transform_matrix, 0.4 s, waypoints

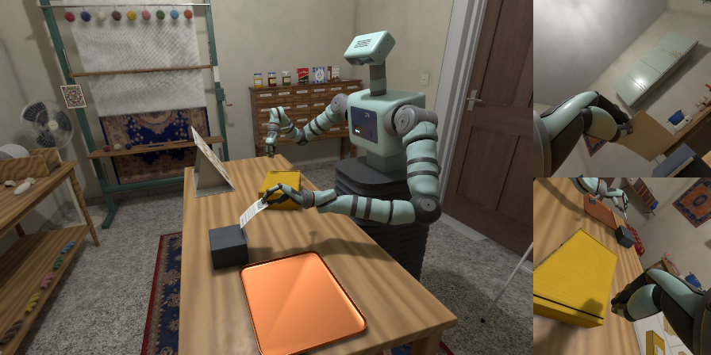R 465 -199 163, 0 0 -100, 70 72 0, 0, tips 12 33 104, 18 40 105, 3 40 105. L 617 253 170, 92 -9 -38, -38 3 -92, 0, tips 13 -35 104, 18 -43 105, 4 -45 105. Base. Camera 788 1000 576, -22 -90 -39, -96 26 -6
right matrix: -0.718 0.696 0.002 0.465 0.696 0.718 0.004 -0.199 0.001 0.004 -1.000 0.163; gripper: 0.000; thumb: 0.012 0.033 0.104; index: 0.018 0.040 0.105; middle: 0.003 0.040 0.105
left matrix: -0.096 -0.383 0.919 0.617 -0.995 0.028 -0.093 0.253 0.010 -0.923 -0.384 0.170; gripper: 0.000; thumb: 0.013 -0.035 0.104; index: 0.018 -0.043 0.105; middle: 0.004 -0.045 0.105
base: 0.000 0.000 0.000

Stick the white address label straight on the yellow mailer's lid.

right matrix: -0.718 0.696 0.003 0.464 0.696 0.718 0.004 -0.199 0.001 0.005 -1.000 0.164; thumb: 0.012 0.037 0.103; index: 0.018 0.041 0.105; middle: 0.003 0.041 0.104
left matrix: -0.286 -0.271 0.919 0.522 -0.958 0.069 -0.278 0.120 0.012 -0.960 -0.279 0.170; thumb: 0.014 -0.046 0.100; index: 0.017 -0.034 0.102; middle: 0.003 -0.041 0.103
